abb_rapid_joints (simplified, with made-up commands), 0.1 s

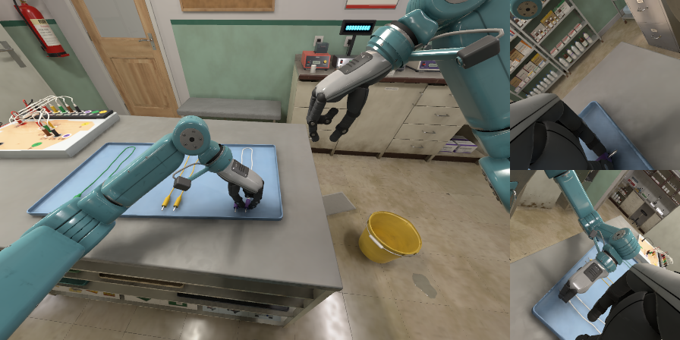R joints 98 35 -45 93 107 -100 -26, 491 -138 213, -1 0 -100, 0 100 0, 10, tips 15 29 124, 15 65 125, 7 43 74. L joints 72 23 -51 103 83 -86 -28, 467 20 19, 0 0 -100, 10 99 0, 0, tips 15 -34 124, 17 -56 125, 6 -44 70. Torso joints 193. Base. Head 0 43. Camera 201 0 391, 73 0 -68, 0 -100 0
T_ROB_R: MoveAbsJ [97.6,34.6,-44.8,92.7,107.0,-100.2,-25.5], v10, fine, tool0;
T_ROB_R: g_MoveTo 9.8;
T_ROB_R: Set_thumb [14.7,29.3,124.3];
T_ROB_R: Set_index [15.0,65.0,125.1];
T_ROB_R: Set_middle [6.6,43.2,73.9];
T_ROB_L: MoveAbsJ [71.7,22.8,-51.5,103.2,82.5,-85.8,-28.2], v10, fine, tool0;
T_ROB_L: g_MoveTo 0.4;
T_ROB_L: Set_thumb [15.0,-34.4,123.9];
T_ROB_L: Set_index [16.7,-55.9,125.4];
T_ROB_L: Set_middle [6.2,-43.8,69.8];
Set_torso [193.3];
Set_base [0.0,0.0,0.0];
Set_head [0.0,43.0];

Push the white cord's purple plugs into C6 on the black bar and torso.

T_ROB_R: g_MoveTo 10.0;
T_ROB_R: Set_thumb [15.0,29.3,124.3];
T_ROB_R: Set_index [14.6,64.9,125.0];
T_ROB_R: Set_middle [6.6,43.3,73.6];
T_ROB_L: g_MoveTo 0.0;
T_ROB_L: Set_thumb [16.0,-44.4,120.7];
T_ROB_L: Set_index [18.0,-46.4,122.1];
T_ROB_L: Set_middle [6.1,-43.8,67.3];
Set_head [0.2,42.9];
